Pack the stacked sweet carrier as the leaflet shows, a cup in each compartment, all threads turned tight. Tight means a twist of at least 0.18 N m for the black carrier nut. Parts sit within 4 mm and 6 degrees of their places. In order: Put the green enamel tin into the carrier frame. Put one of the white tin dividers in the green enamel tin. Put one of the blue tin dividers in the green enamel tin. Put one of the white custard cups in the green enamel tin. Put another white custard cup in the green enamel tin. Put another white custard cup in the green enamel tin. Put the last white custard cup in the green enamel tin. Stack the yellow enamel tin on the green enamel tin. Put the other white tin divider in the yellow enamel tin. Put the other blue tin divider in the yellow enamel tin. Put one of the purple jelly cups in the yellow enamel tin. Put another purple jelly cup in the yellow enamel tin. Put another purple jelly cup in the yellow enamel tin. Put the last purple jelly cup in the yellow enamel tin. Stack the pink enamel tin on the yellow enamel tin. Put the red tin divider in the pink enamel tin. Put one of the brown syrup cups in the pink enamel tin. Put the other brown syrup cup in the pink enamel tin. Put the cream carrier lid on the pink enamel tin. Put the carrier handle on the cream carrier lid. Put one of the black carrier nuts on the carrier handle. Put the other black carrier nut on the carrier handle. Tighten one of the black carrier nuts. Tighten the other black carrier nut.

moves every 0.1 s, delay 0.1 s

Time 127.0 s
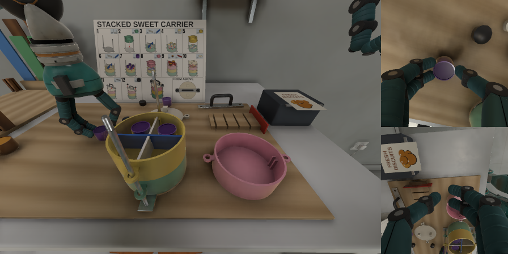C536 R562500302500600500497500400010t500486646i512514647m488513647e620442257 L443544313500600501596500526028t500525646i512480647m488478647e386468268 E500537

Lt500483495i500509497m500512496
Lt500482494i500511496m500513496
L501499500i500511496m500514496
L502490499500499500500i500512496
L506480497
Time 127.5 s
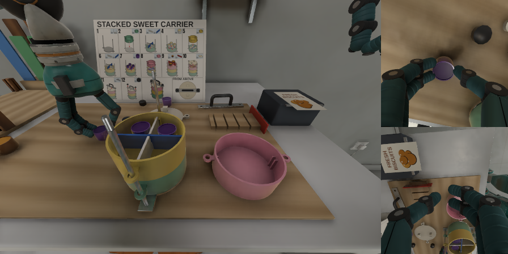C536 R562500302500600500497500400010t500486646i512514647m488513647e620442257 L443544313500600501596500526025t500522645i512480646m488479647e386468268 E500537

L514469492500498500500
L523461485499497500500
L531457481500496500500
L536458478500495500500e515479512
L539462475499494500500e520480515
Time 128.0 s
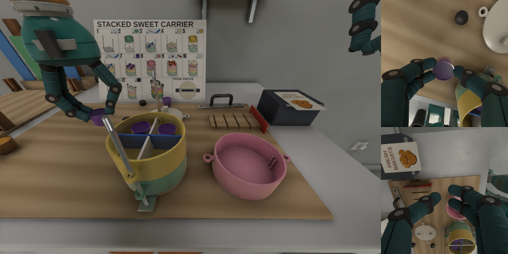C536 R562500302500600500497500400010t500486646i512514647m488513647e621442257 L452527307500600501595500531025t500522645i512480646m488479647e388461270 E500537

L542467473499494500500e525483517
L545473472499493500500
L545480471499493500500
L540488474499494500500
L533495479500495500500
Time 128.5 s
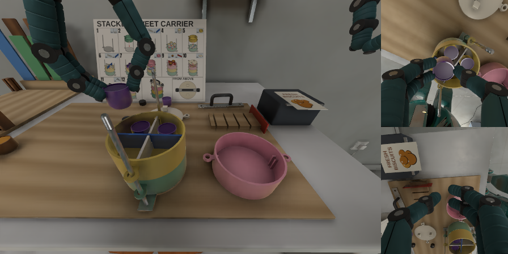C536 R562500302500600500497500400010t500486646i512514647m488513647e621442257 L475510292499600500591501542025t500522645i512480646m488479647e402452279 E500537

L523509485
L514520491500498499500
L506523496
L501519499
L500511500
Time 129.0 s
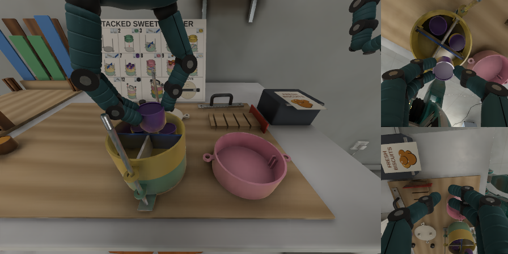C536 R562500302500600500497500400010t500486646i512514647m488513647e620442257 L486517285500600500588500547025t500522645i512480646m488479647e412456284 E500537

L500504500
hold
hold
L502505497
L504510494
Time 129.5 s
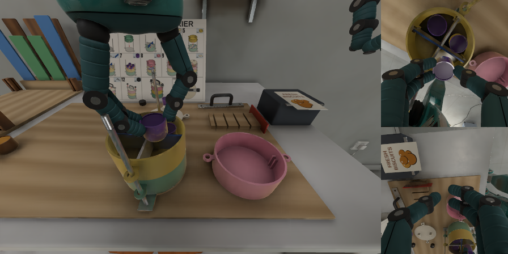C536 R562500302500600500497500400010t500486646i512514647m488513647e621442257 L487519284500600500588500547025t500522645i512480646m488479647e412457284 E500537

L504512495
L502512498
L500511499
L500508499
L500504500
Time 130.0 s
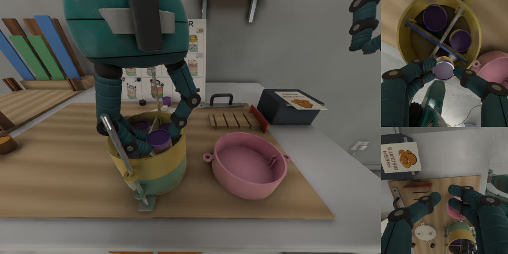C536 R562500302500600500497500400010t500486646i512514647m488513647e621442257 L488525283500600500588500547025t500522645i512480646m488479647e414460285 E500537

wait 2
L500500500
Lt500488496i500509497m500511497
Lt500496499i500503499m500504499
Lt500501500i500499500m500499500
Lt500502500i500498500m500498500
Lt500503500i500497500m500497500
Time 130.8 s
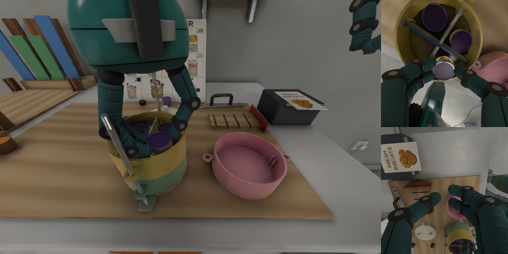C536 R562500302500600500497500400010t500486646i512514647m488513647e621442257 L488526283500600500588500547027t500523646i512480646m488478647e414461285 E500537

Li500497500m500497500
hold
Lt500502500i500498500
L500498500
L500491500
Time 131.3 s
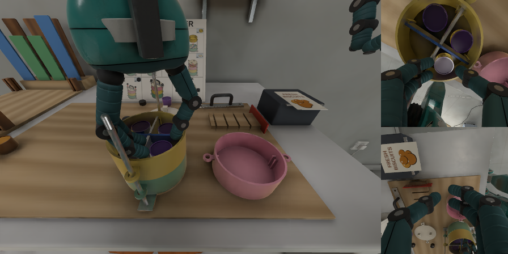C536 R562500302500600500497500400010t500486646i512514647m488513647e621442257 L488526283500600500588500547032t500525645i512476647m488475647e414461285 E500537

L500481500
L500468500
L500458502e500472497
L499459510500499501500m500500499
L498467520500498501500
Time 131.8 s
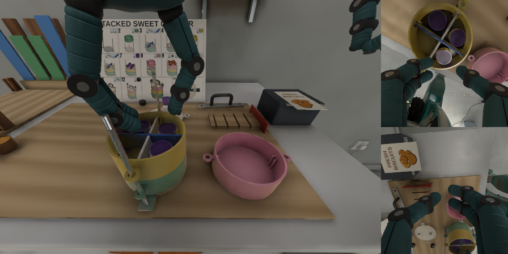C536 R562500302500600500497500400010t500486646i512514647m488513647e621442257 L488512283500600500588500547034t500526645i512475647m488474647e413453284 E500537

L495480535500496501500
L493488550502494501500
L492494559502493501500
L492497561502493502500
L492503562503493502500
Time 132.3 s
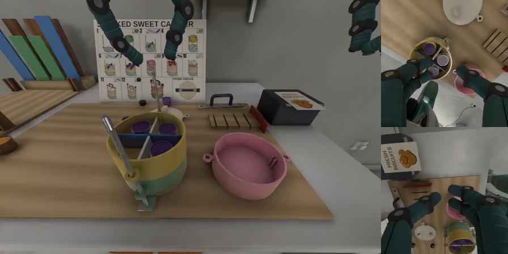C536 R562500302500600500498500400010t500486646i512514647m488513647e621442257 L485501305498600502584501555034t500527645i512475647m488474646e414448284 E500537

L492509562503493502500
L492514562503493502500
L493516561503493502500
L493517555503494501500
L494516548503494501500
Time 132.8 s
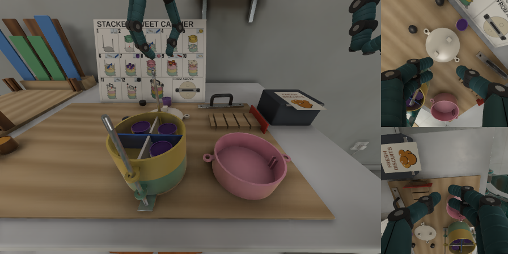C536 R562500302500600500497500400010t500486646i512514647m488513647e621442257 L481506338495600504576501565034t500527645i512475647m488474646e427452288 E500537

L495521539503495502500
L497529529502497502500
L499539517
L500545507
L500540501
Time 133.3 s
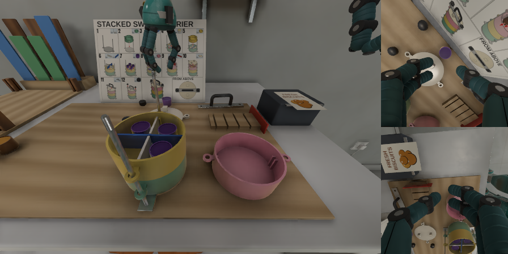C536 R562500302500600500498500400010t500486646i512514647m488513647e620442257 L478522357493600505570501571034t500527645i512475647m488474646e446463289 E500537

L501529500
L501517500
hold
hold
hold
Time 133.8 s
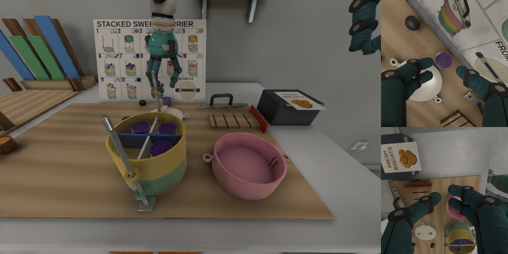C536 R562500302500600500497500400010t500486646i512514647m488513647e620442257 L478533357493600506571501571034t500527645i512475647m488474646e447468289 E500537

L501508499501499499500t500502500i500498500m500499500
L502516498
L501520498i500498500
L500519499m500499500
L499517500
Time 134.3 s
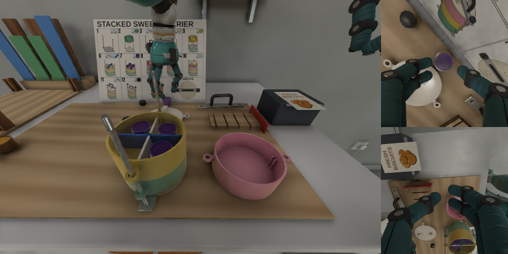C536 R562500302500600500497500400010t500486646i512514647m488513647e621442257 L479539357493600507570500571037t500528645i512474647m488474646e446471288 E500537

L500513501
L500507500
hold
hold
Lt500496500i500504500m500504500
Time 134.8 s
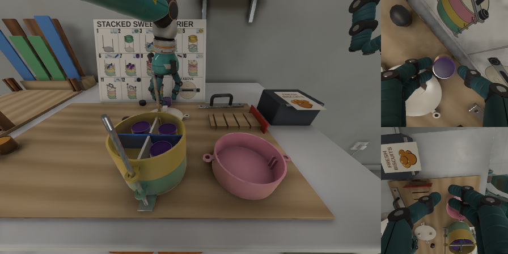C536 R562500302500600500498500400010t500486646i512514647m488513647e620442257 L478545357493600507570500571038t500528645i512473647m488473646e447474288 E500537

Lt500495500i500505500
Lt500495500i500505500m500504500
Lt500495500i500505500m500504500
Lt500500501i500501500m500504500
Lt500501500m500504500
Lm500504500
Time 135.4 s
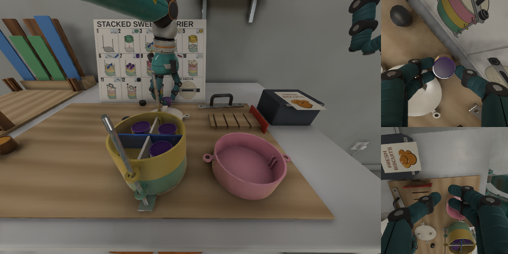C536 R562500302500600500497500400010t500486646i512514647m488513647e621442257 L478545357493600507570500571029t500524646i512477647m488479646e447474288 E500537

Lm500504500
Lm500504500
Lt500498500m500499500
Lt500493498i500505499m500503499
Lt500491497i500507498m500504498
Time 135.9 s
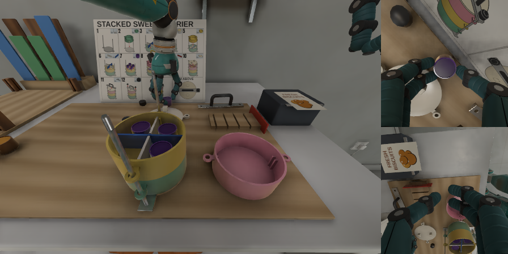C536 R562500302500600500497500400010t500486646i512514647m488513647e621442257 L478545357493600507570500571028t500525646i512477647m488482647e447474288 E500537

L500499500t500491497m500506498
L500490501t500491497i500508497m500507497
L500478501t500490497i500510497m500508497
L500463500
L500452499t500489497m500508498
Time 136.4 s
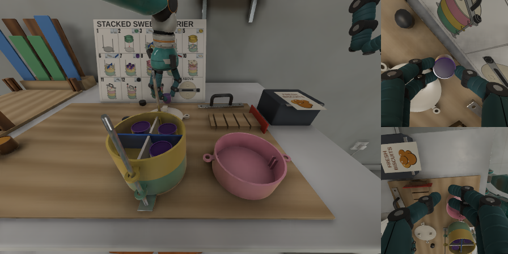C536 R562500302500600500497500400010t500486646i512514647m488513647e621442257 L478540357493600507570499572025t500523645i512478646m488483646e446471288 E500537

L500447497500497500500t500488496
L500451493500494500500i500510497
L500462483500488500500
L500473473499480500500m500509497
L499480463499473500500t500487496i500511497
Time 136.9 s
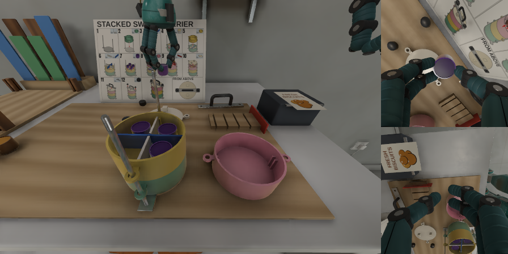C536 R562500302500600500497500400010t500486646i512514647m488513647e620442257 L478514351492599507559499580025t500523645i512478646m488483646e435455289 E500537

L499482457500469500500t500485495i500513496m500511496
L499483454500466500500
L499482453499465499500t500485495
L499482453499466499500
L499483453499466500500
